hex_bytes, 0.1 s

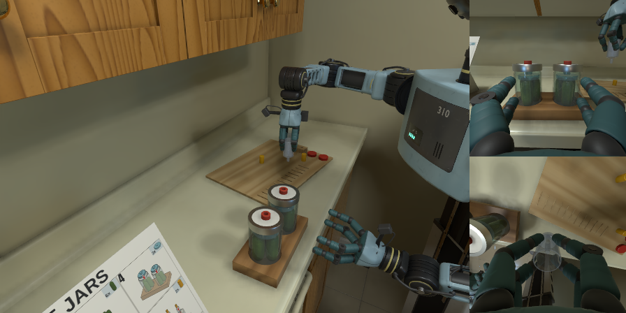R 166 410 861, 0 100 1, 27 -1 96, 10, tips 19 -13 129, 19 14 130, -19 12 129, -19 -12 129. L 215 508 561, -86 -17 48, 49 0 87, 96, tips 19 57 131, 19 -56 131, -19 -56 131, -19 56 131. Base. Camera 622, -1 46 89, 100 3 0

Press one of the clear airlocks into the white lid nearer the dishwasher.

8296DC7CC7FE7FC77DFFF80080080080080080080080080080080080080080080080080080023A800800800800800800800800800800800800800800800
